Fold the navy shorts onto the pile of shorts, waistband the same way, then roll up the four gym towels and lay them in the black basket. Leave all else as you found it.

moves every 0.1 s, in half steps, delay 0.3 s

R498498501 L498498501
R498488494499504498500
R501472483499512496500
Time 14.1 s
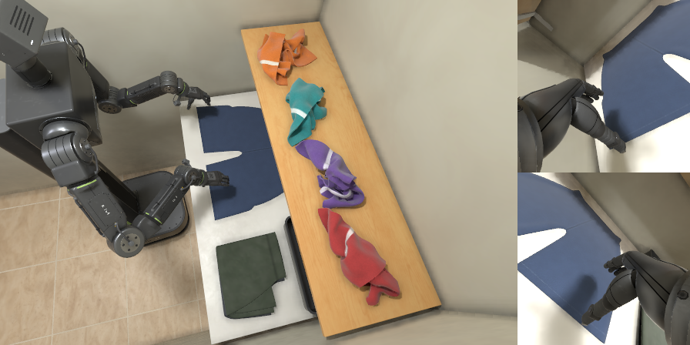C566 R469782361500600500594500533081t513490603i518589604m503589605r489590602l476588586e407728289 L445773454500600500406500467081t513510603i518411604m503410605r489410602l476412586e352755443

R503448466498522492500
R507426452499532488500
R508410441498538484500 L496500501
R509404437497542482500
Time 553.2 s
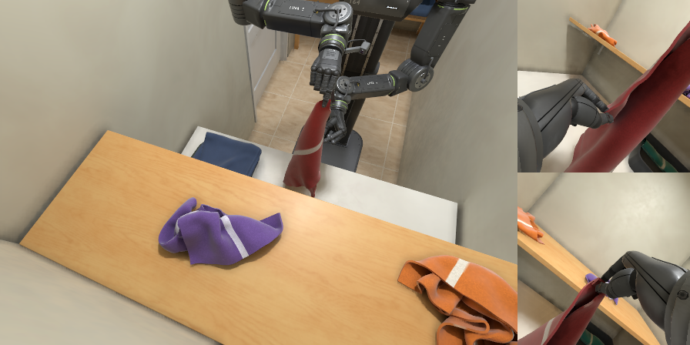C563 R534620360482576438478436427000t513537604i513549606m505538553r492536547l482535542e485609448 L543675368424527441438501579000t512469605i514457605m505463558r492466552l483467547e632674436

L550468490509518476500m500500498r500500498e557480457
L550466487508518475500m500499498r500499498l500499498e554476454
L548466486506518474500
L544464485505518475500r500499499
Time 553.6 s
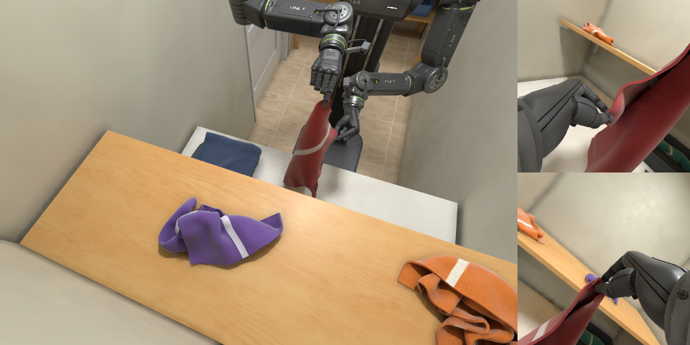C563 R534620360482576438479436427000t513537604i513549606m505538553r492536547l482535542e485609448 L551671367423539450447502585000t512469605i514457605m505463555r492466550l482467545e642674432

L538466485504518477500r500499499l500499499
L533468486504516480500
L525474489504512483500
L518480491503508487500r500499499
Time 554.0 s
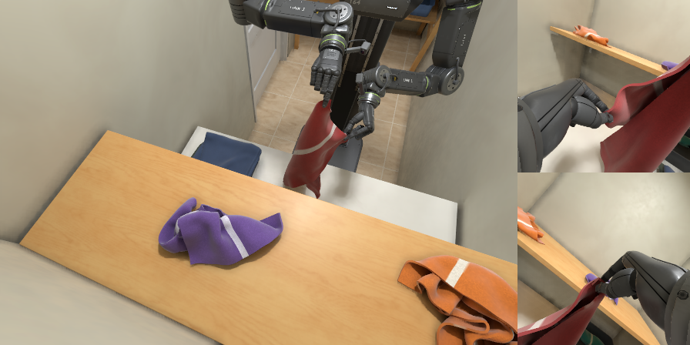C563 R534620359482576438479436427000t513537604i513549606m505538553r492536547l482535542e485609448 L559666365424551459456506589000t512468605i514458605m505462553r492465548l482466543e650670425

L511488496
hold
hold
Li510539469
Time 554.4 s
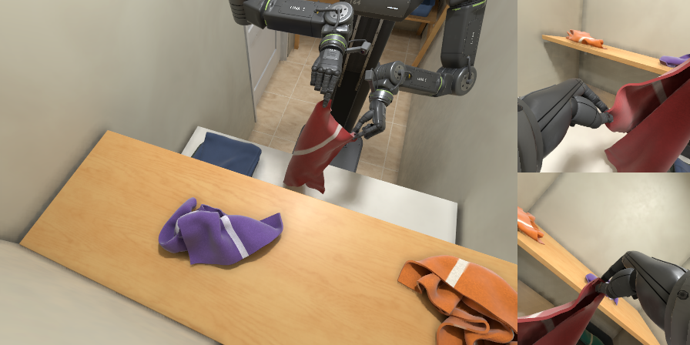C563 R534620359482576438479436427000t513537604i513549606m505538553r492536547l482535542e485609448 L563662363427560466463508593000t512468605i514458605m505462553r492464547l482465542e655666419

L500498503
hold
hold
hold
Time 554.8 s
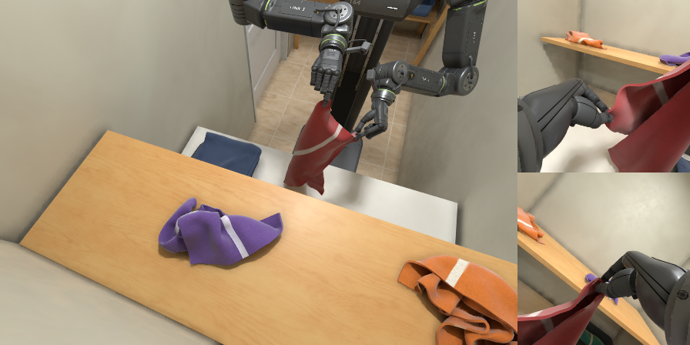C563 R534620360482576438479436427000t513537604i513549606m505538553r492536547l482535542e485609448 L564662362428561467464508593000t512468605i514458605m505462553r492464547l482465542e655665418

L499498502
hold
hold
hold
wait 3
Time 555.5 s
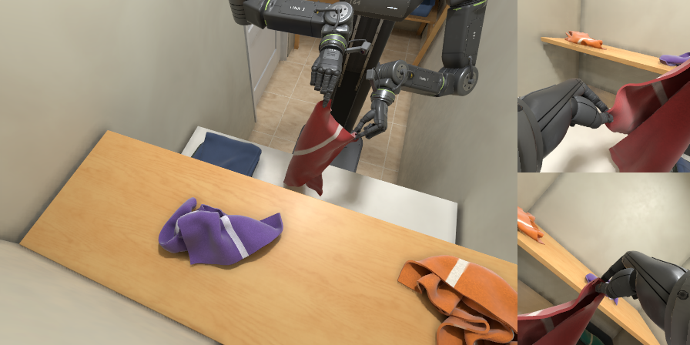C563 R534620359482576438479436427000t513537604i513549606m505538553r492536547l482535542e485609448 L564661362428561467464508593000t512468605i514458605m505462553r492464547l482465542e655665418

hold
hold
R499498504 L507490498498504493500
R498498506 L515480492496508486500
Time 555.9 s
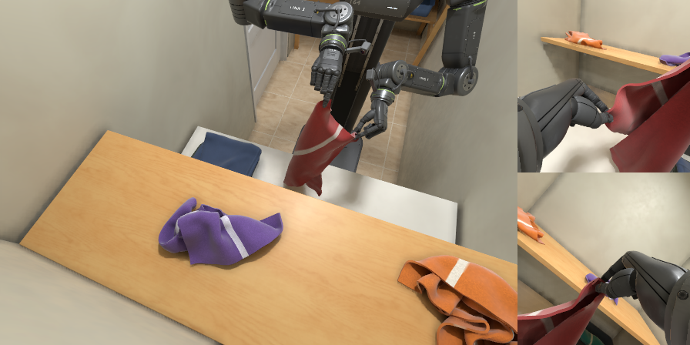C563 R534620359482576438479436427000t513537604i513549606m505538553r492536547l482535542e485609448 L564661362428561467464508593000t512468605i514458605m505462553r492464547l482465542e655665418

R495498509500502497500 L525464482492512478500
R494498510 L532454477492514469500e527454449
R493498512 L535444474490516465500
R493498512498502499500 L534440471490518463500
R493500512500502497500 L530438473487518463500e524438444
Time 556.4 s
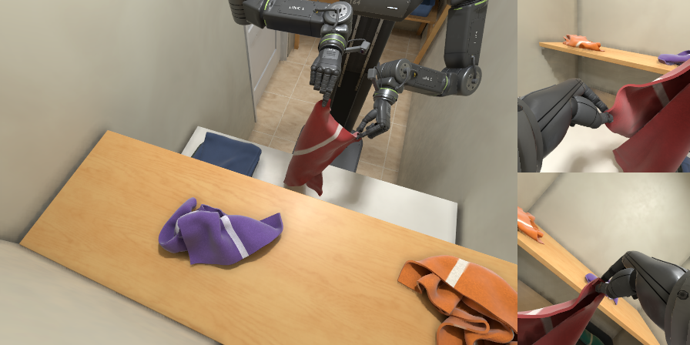C563 R533620360482576438478436427000t513537604i513549606m505538553r492536547l482535542e485609449 L566659361431564468468512594000t512468605i514458605m505462553r492464547l482465542e656663416

R494500513 L529438475486518464500e532420438
R494500513500502497500 L528436476481518466500e532418443
R493502515500502497500 L526436478479518466500e529426454
R491502514 L524434478476518467500e521438466
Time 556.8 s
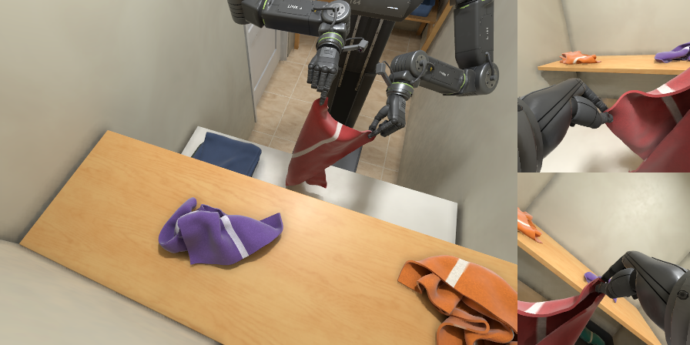C563 R532620361482577438476436427000t513537604i513549606m505538553r492536547l482535542e483610450 L571651356441575470480523595000t512468605i514458605m505462553r492464547l482465542e660654407

R491504514501502496500 L521434481475516468500i510539469e516446472
R494502513 L517434483475516468500
R493502515 L516436484473516470500
R493500515500502497500 L513438488472518471500
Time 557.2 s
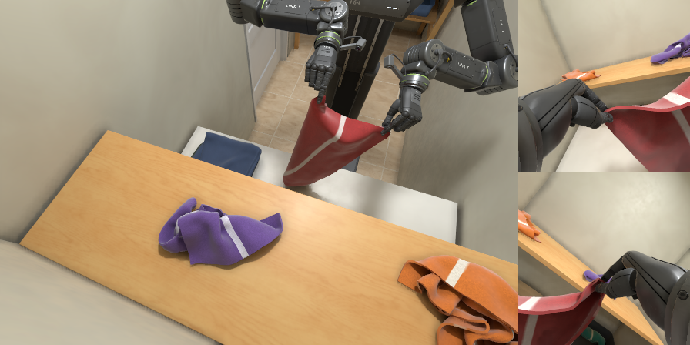C563 R531621363483577438475436427000t513537604i513549606m505538553r492536547l482535542e482610452 L576641352453582466495536593000t512468605i514458605m505462553r492464547l482465542e665642399

R493500515501502496500 L513442490471520476500
R494500513 L511448493471520478500
R495498512503500497500 L508456496474518481500
R497498510 L507466498479514485500
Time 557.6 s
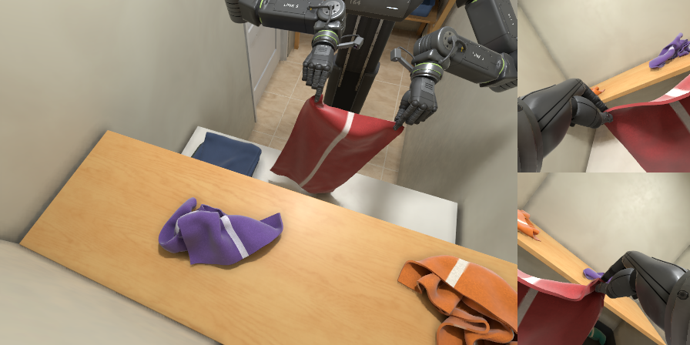C563 R530621365484577439473437427000t513537604i513549606m505538553r492536547l482535542e481611453 L578631349464583457510549587000t512468605i514458605m505462553r492464547l482465542e667635395

R496498507501500498500 L503474500483510489500
L502484501
hold
hold
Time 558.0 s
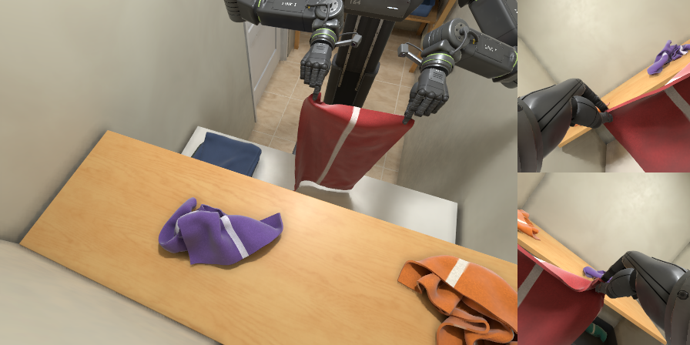C563 R529621366485578440472438427000t513537604i513549606m505538553r492536547l482535542e480611455 L580623347468580449525559577000t512467605i514458605m505462553r492464547l482465542e671630395

hold
hold
hold
L500498503
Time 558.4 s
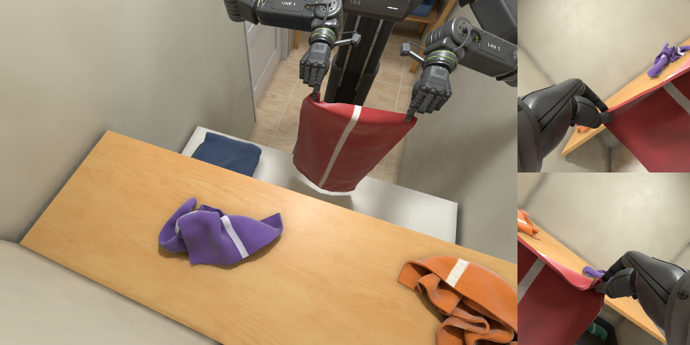C563 R529621367486579440471438427000t513537604i513549606m505538553r492536547l482535542e480611455 L580622347469579446528561574000t512467605i514458605m505462553r492464547l482465542e671629394

R502498504
hold
hold
hold
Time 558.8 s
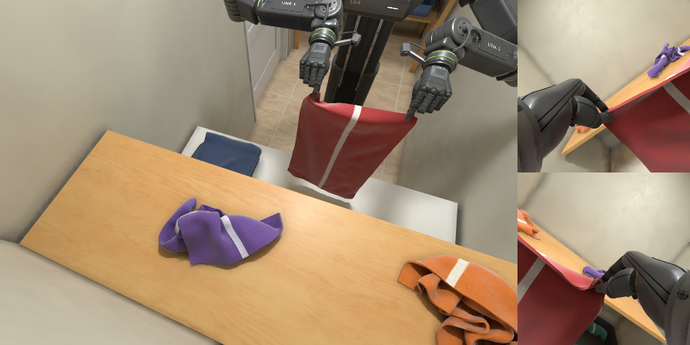C563 R529621367485579440471438427000t513537604i513549606m505538553r492536547l482535542e480611455 L580622347469579446528561574000t512467605i514458605m505462553r492464547l482465542e671629394

hold
hold
hold
hold
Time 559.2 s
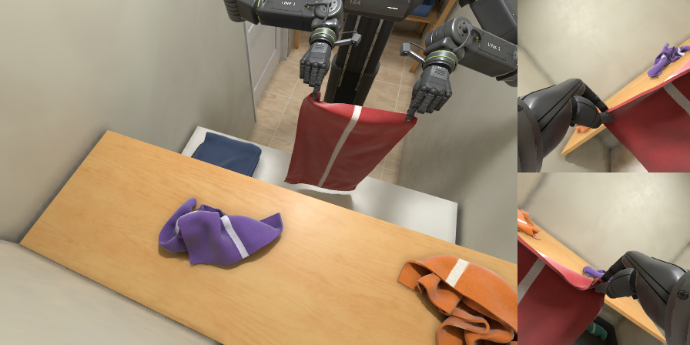C563 R529621367485579440471438427000t513537604i513549606m505538553r492536547l482535542e480611455 L580621347469579446528561574000t512467605i514458605m505462553r492464547l482465542e671629394

hold
B496501500
B485502500
B470505500
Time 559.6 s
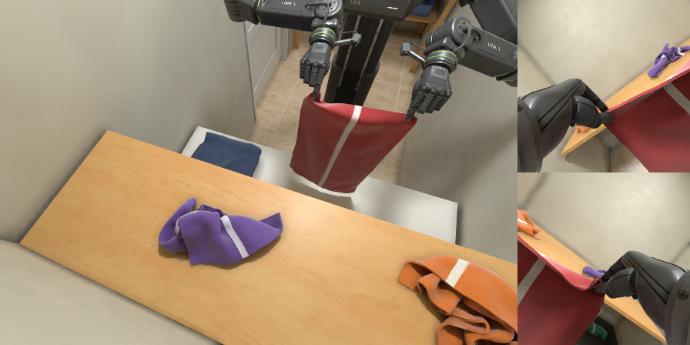C563 R529621367485579440471438427000t513537604i513549606m505538553r492536547l482535542e480611455 L580621347469579446528561574000t512467605i514458605m505462553r492464547l482465542e671629394

B456507501
B446509501
B440510501
B439510501
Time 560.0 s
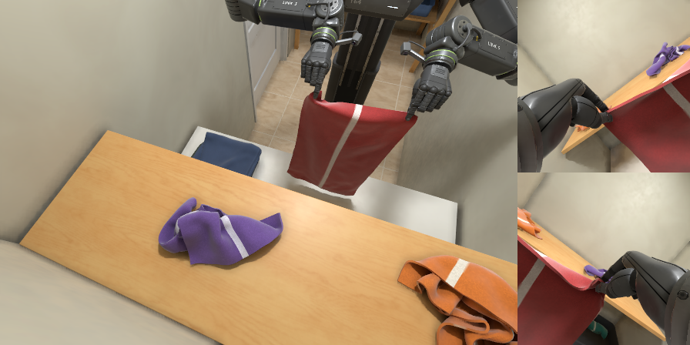C563 R530622370486579440471439426000t513537604i513549606m505538553r492536547l482535542e483611460 L582622350469579447529561574000t512467605i514458605m505462553r492464547l482465542e675629400

B443509501
B451508501
B462506501
B476504500
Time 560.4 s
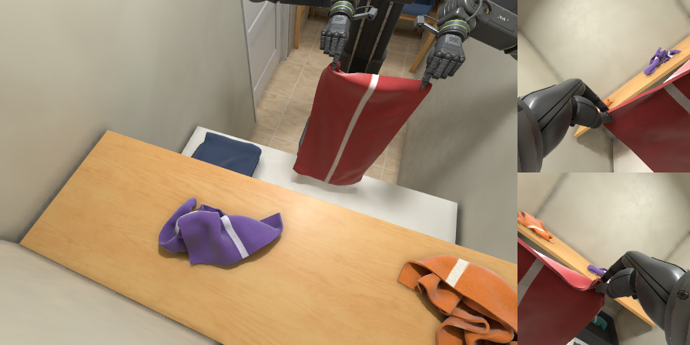C563 R545620394485578439472438427000t513537604i513549606m505538553r492536547l482535542e495611480 L597621374469578446528562573000t512467605i514458605m505462553r492464547l482465542e687629420

L497500497
hold
hold
hold
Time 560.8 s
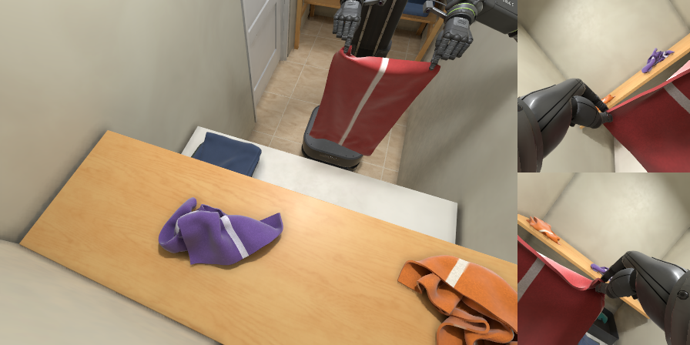C563 R554621407486578440472438427000t513537604i513549606m505538553r492536547l482535542e504611494 L605621388469578446528562574000t512467605i514458605m505462553r492464547l482465542e695629435

hold
hold
Li509539469
hold
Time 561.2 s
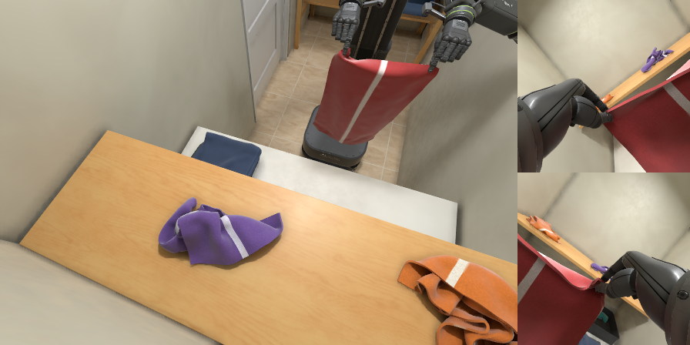C563 R553622405486579440471439426000t513537604i513549606m505538553r492536547l482535542e504611494 L604622385470579447528561574000t512467605i514458605m505462553r492464547l482465542e696629435

hold
hold
Li509539469
hold
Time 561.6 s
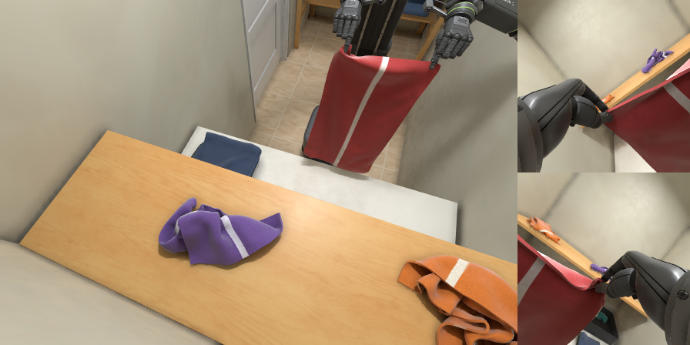C563 R554621407486578440472438427000t513537604i513549606m505538553r492536547l482535542e504611495 L605621387469578446528562574000t512467605i514458605m505462553r492464547l482465542e696629435

hold
hold
hold
R499506502e501508498 L499506502e498508499
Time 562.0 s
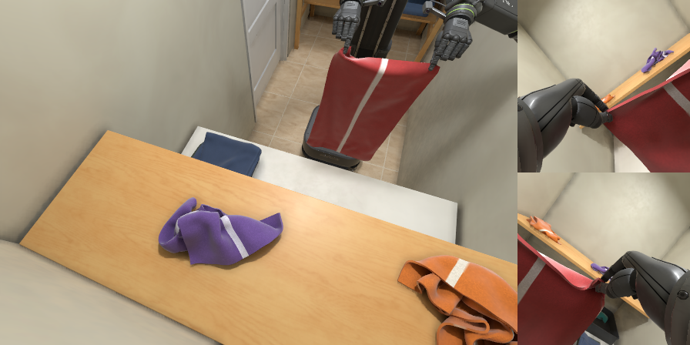C563 R553621407486579440471439426000t513537604i513549606m505538553r492536547l482535542e504611495 L605621387469579446528561574000t512467605i514458605m505462553r492464547l482465542e696629435

R500520503e501520498 L499518502e498520499
R500536503e501538498 L500536503e498538499
R500554503e501554498 L500554503e499554502
R500564503e500564500 L502566504e500562503
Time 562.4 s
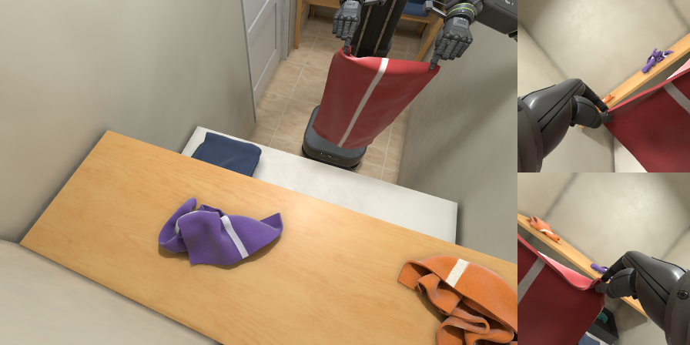C563 R553621407486579440472438427000t513537604i513549606m505538553r492536547l482535542e504611495 L605622387469579446528561574000t512467605i514458605m505462553r492464547l482465542e696629435

R500566503e500564500 L500566503e500564503
R500562503e500562500 L500562503e499562502
R500558503e501558498 L500558503e499558502
R500552503e501554498 L500552503e498554499
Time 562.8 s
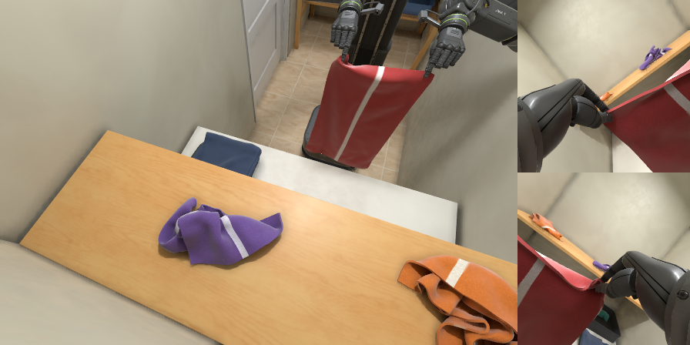C563 R553629407486579440472439426000t513537604i513549606m505538553r492536547l482535542e504618495 L605629387469579446528561574000t512467605i514458605m505462553r492464547l482465542e696636435

R500550503e501554498 L500550503e498554499
R500548503e501552498 L500546503e497552497
R500540503e500548497 L500538503e495548496
L500524503e497532495
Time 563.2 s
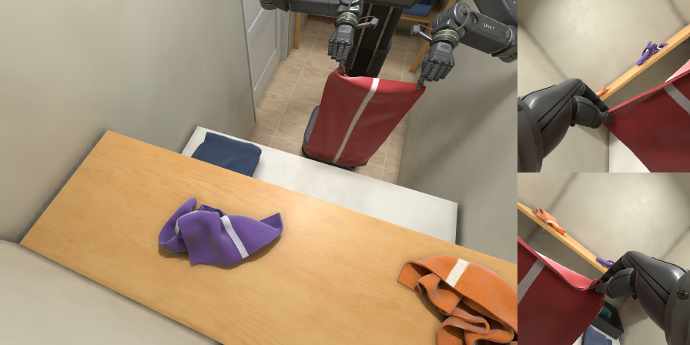C563 R553639407486579440472438427000t513537604i513549606m505538553r492536547l482535542e504628495 L605639387469579446528561574000t512467605i514458605m505462553r492464547l482465542e696646436

Ri511456468 Le497518497
Li509539469
L502498504
hold
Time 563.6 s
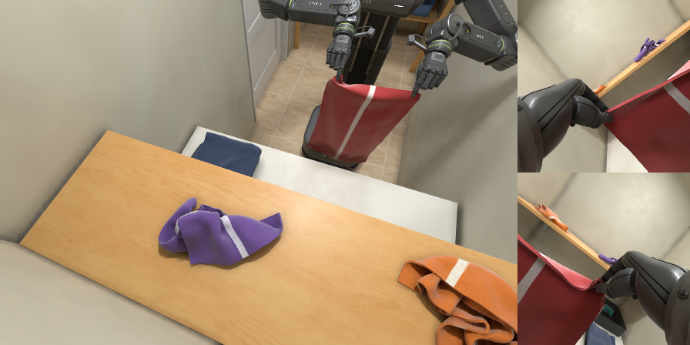C563 R553646407486579440471439426000t513537604i513549606m505538553r492536547l482535542e504635495 L605646387469579446528561574000t512467605i514458605m505462553r492464547l482465542e696653435

hold
hold
hold
hold
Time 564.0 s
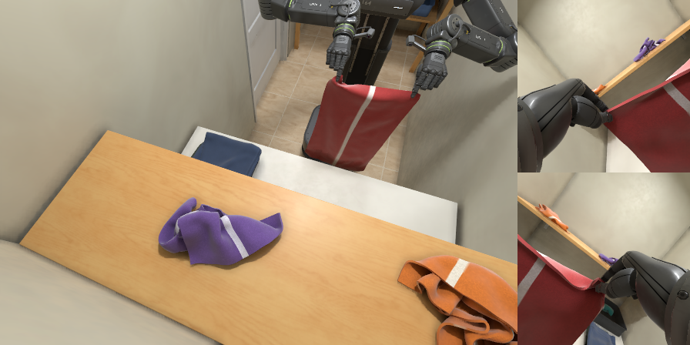C563 R553646407486579440472438427000t513537604i513549606m505538553r492536547l482535542e504636495 L605646387469578446528562574000t512467605i514458605m505462553r492464547l482465542e696654435

R503516503501500498500 L502516501501500498500
R504536501504500498500 L506536500504500498500
R504562498507500498500 L508562496505500497500
R505580497510500498500 L511580493508502496500
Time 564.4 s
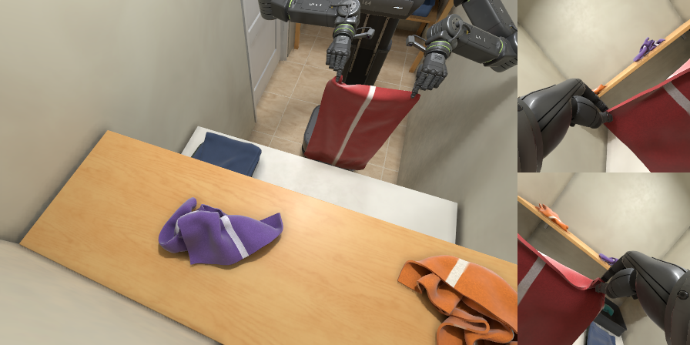C563 R553646407486579440471438426000t513537604i513549606m505538553r492536547l482535542e504636495 L605646387469579446528561574000t512467605i514458605m505462553r492464547l482465542e696654435

R507592495510500498500e510538498 L512592492509502495500
R509596495511500496500e511538496 L512598492509502495500
R508598494511500496500e513538497 L512598492509502495500e513522519
R508598494511500496500e515540497 L512598492509500495500e511520517
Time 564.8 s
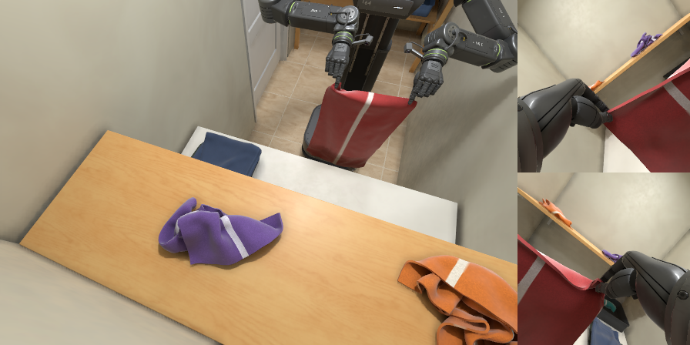C563 R554654406486581442471441425000t513537604i513549606m505538553r492536547l482535542e505640494 L606654386470580448529559575000t512467605i514458605m505462553r492464547l482465542e697657437

R505600494511500496500e515540497 L512598492512500495500
R505600494511500496500e517542499 L511600493512500495500
R506598492512498495500e518538497 L511598491514502493500
R506598492515498494500e521536494 L509598489514502493500
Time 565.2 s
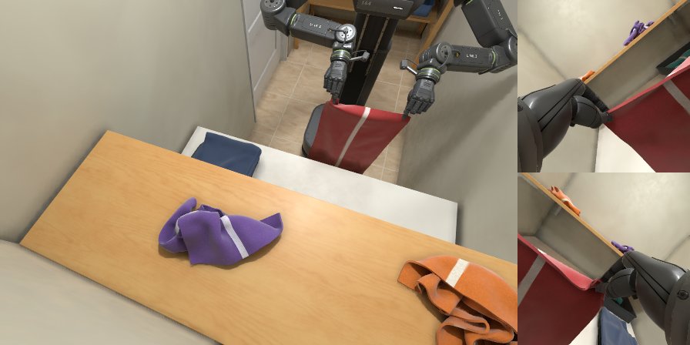C563 R555670405488584447470446421000t513537604i513549606m505538553r492536547l482535542e507646494 L608670384472584453531554578000t512467604i514458605m505462553r492464547l482465542e700661441

R505598491515498494500e522532492 L509598489514502493500
R505598491515498494500e523532491 L509598489516502493500
R505598491515498494500 L509598489516502493500
R505598491517500496500 L509598489516500493500i509539469
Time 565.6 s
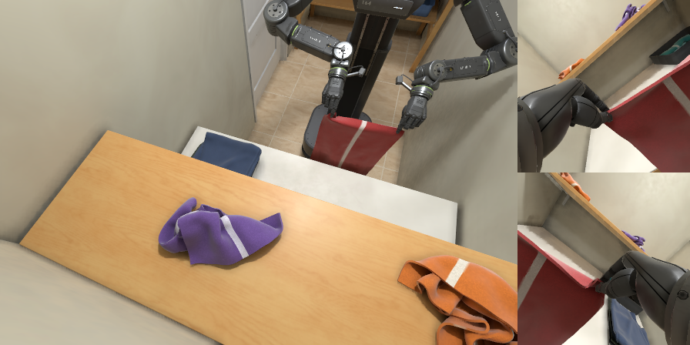C563 R556687403491588453469453418000t513537604i513549606m505538553r492536547l482535542e510652493 L609687383475588460534547582000t512467604i514458605m505462553r492464547l482465542e701664443

R505598491518500494500 L509596489515500492500
R505596491518500494500e533530486 L508598491515500492500
R505598494518498494500e533528486 L508598494516502493500
R505596497517498496500e534528487 L508596496516502493500
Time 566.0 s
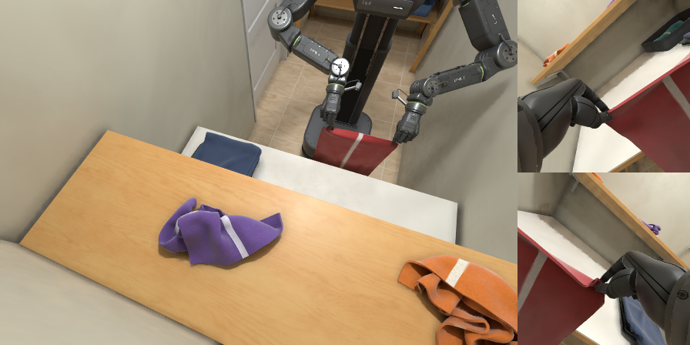C563 R557703402494592461468461413000t513537604i513549606m505538553r492536547l482535542e514658492 L611703381478592468536538585000t512467604i514458605m505462553r492464547l482465542e699667444

R504590498515498494500e534528487 L507590498515502494500
R504578498514500496500e533524489 L506580500514500493500
R503564500511500496500e529518488 L506564500511500493500
R502546501508500496500 L504546501
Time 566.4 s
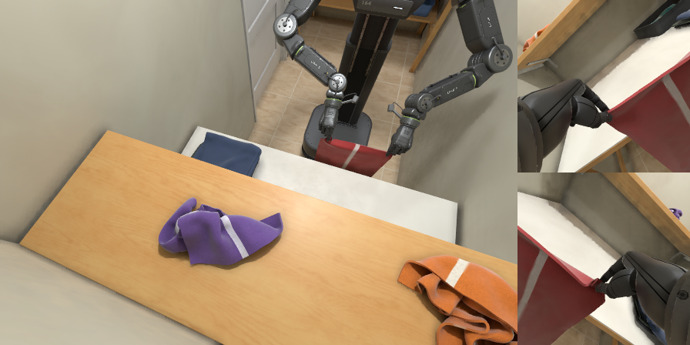C563 R558719400497595470468471410000t513537604i513549606m505538553r492536547l482535542e519663490 L612719379481595477538529588000t512466604i514458605m505462553r492464547l482465542e695671445

R500528503 L502526501504500498500
R499512504503500500500
L502502501501500498500
hold
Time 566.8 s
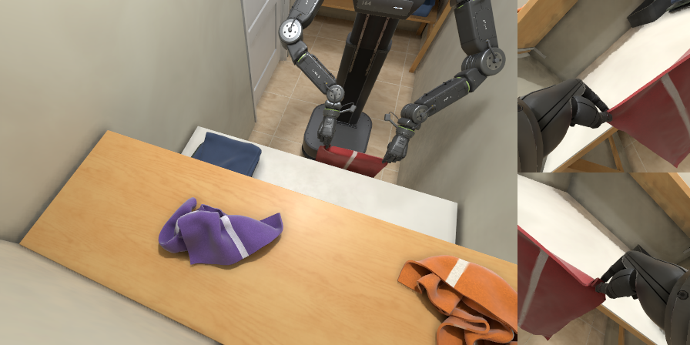C563 R559731400500597477468478408000t513536604i513549606m505538553r492536547l482535542e523666489 L613731379485597483539522589000t512466604i514458605m505462553r492464547l482465542e692673445

R499498502 L500498503
hold
L500498503
hold
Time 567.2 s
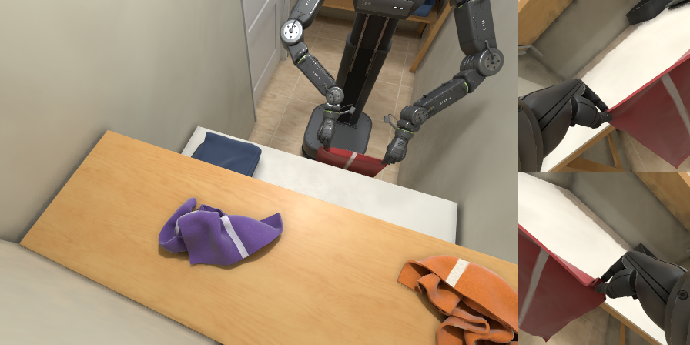C563 R559733400500598478468479408000t513536604i513549606m505538553r492536547l482535542e524667488 L613733379485598484539521590000t512466604i514458605m505462553r492464547l482465542e691674445

hold
hold
hold
hold
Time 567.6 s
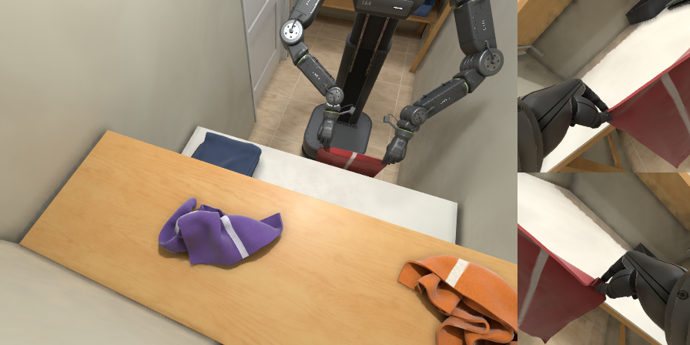C563 R559733400500598478468479408000t513536604i513549606m505538553r492536547l482535542e524667488 L613733379485598484539521590000t512466604i514458605m505462553r492464547l482465542e691674445

Li509539469
hold
hold
hold
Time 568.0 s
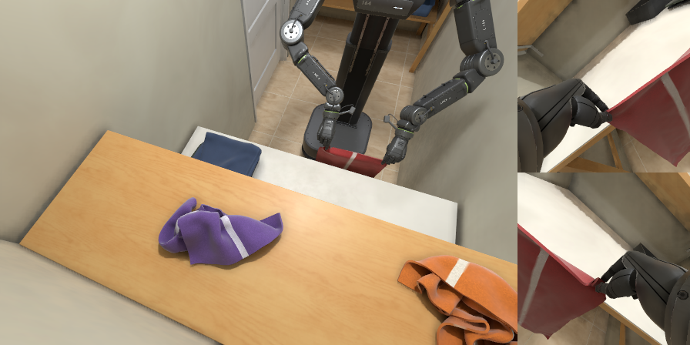C563 R559733400500598478468479408000t513536604i513549606m505538553r492536547l482535542e524667488 L613733379485598484539521590000t512466604i514458605m505462553r492464547l482465542e691674445

hold
hold
hold
hold
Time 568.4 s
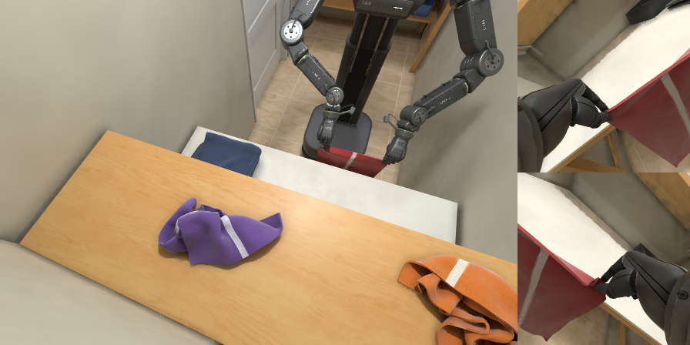C563 R559733400500598478468479408000t513536604i513549606m505538553r492536547l482535542e524667488 L613733379485598484539521590000t512466604i514458605m505462553r492464547l482465542e691674445

Re505510504
R500498503e510530516
Re518552531
Re526564538
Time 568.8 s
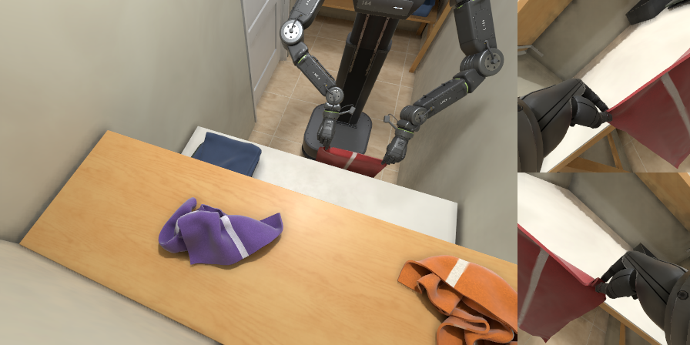C563 R559733400500598478468479408000t513536604i513549606m505538553r492536547l482535542e524667488 L613733379485598484539521590000t512466604i514458605m505462553r492464547l482465542e691674445

Re533568541
Re542568540
Re549566541
Re551558535
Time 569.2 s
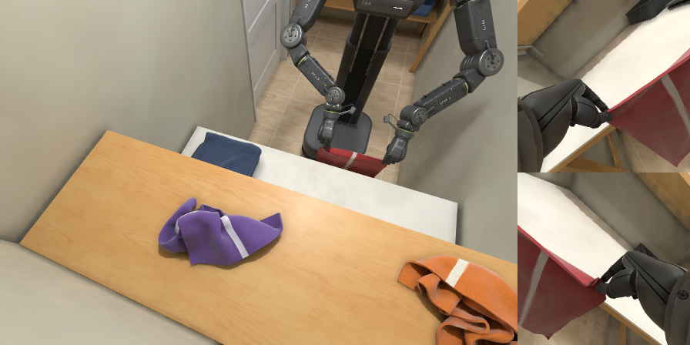C563 R559733400500598479468480408000t513536604i513549606m505538553r492536547l482535542e526673492 L613733379485598484539521590000t512466604i514458605m505462553r492464547l482465542e691674445

R497500503
hold
hold
hold
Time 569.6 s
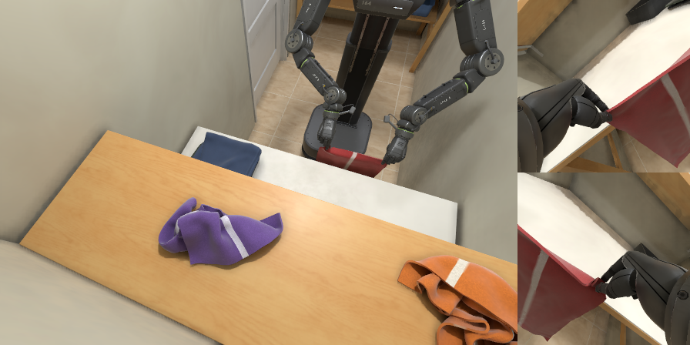C563 R559733400500598479468480408000t513536604i513549606m505538553r492536547l482535542e533683499 L613733379485598484539521590000t512466604i514458605m505462553r492464547l482465542e691674445

Li509539469
R499498502
hold
hold
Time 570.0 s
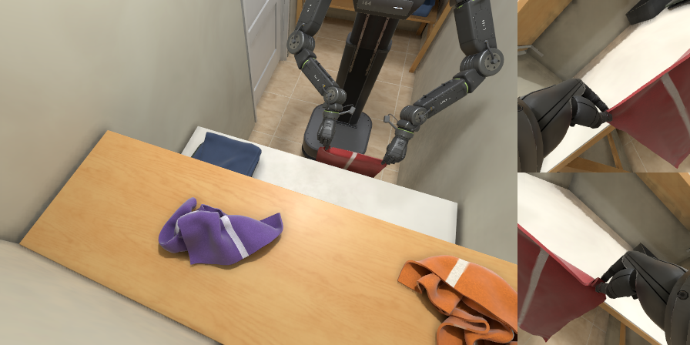C563 R559733400500598478468479408000t513536604i513549606m505538553r492536547l482535542e535686500 L613733379485598484539521590000t512466604i514458605m505462553r492464547l482465542e691674445

B503500500
B509500500
B515500500
B520500500
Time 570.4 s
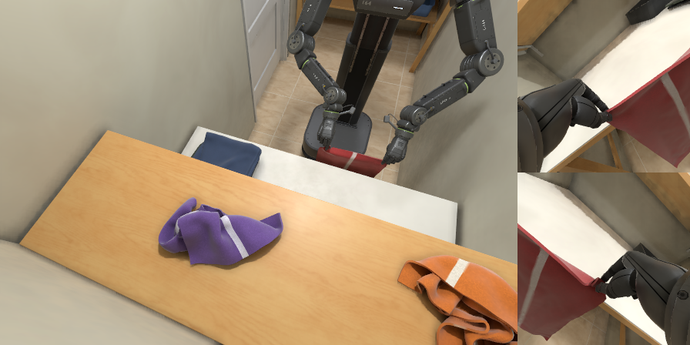C563 R559733400500598478468479408000t513536604i513549606m505538553r492536547l482535542e535686500 L613733379485598484539521590000t512466604i514458605m505462553r492464547l482465542e691674445

B525500500
B531500500
B536500500
B540500500
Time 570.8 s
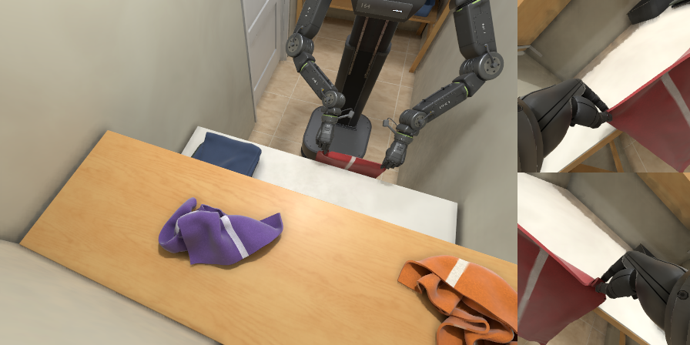C563 R557733394500598478468479408000t513536604i513549606m505538553r492536547l482535542e533686495 L610733373485598484539521590000t512466604i514458605m505462553r492464547l482465542e689674440

B544500500
B548500500
B551499500
B554499500
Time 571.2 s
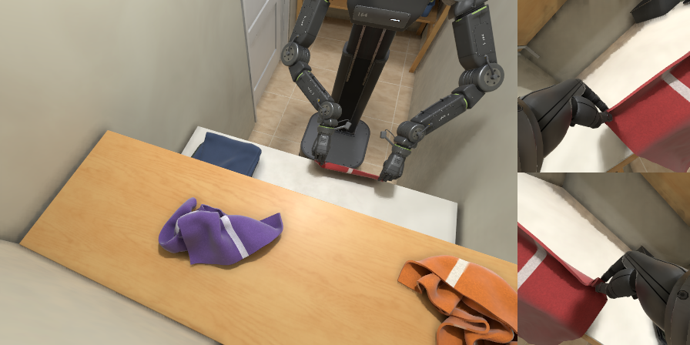C563 R551733380500598478468479408000t513536604i513549606m505538553r492536547l482535542e528686482 L605733359485598484539521590000t512466604i514458605m505462553r492464547l482465542e684674427

B557500500
B559500500
B561500500
Li509539469 B562500500
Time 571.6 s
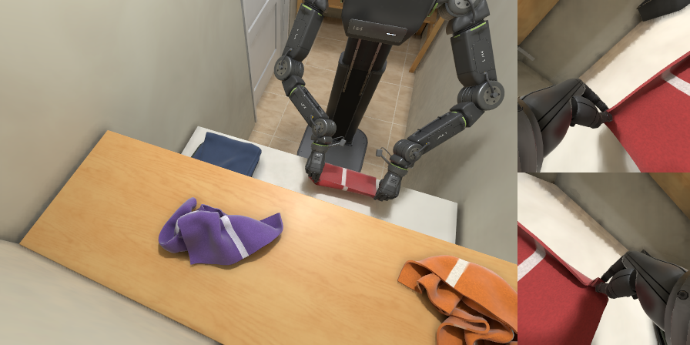C563 R543733360500598478468479408000t513536604i513549606m505538553r492536547l482535542e520686462 L597733339485598484539521590000t512466604i514458605m505462553r492464547l482465542e676674407

B562500499
B561499499
B561500500
B560500500
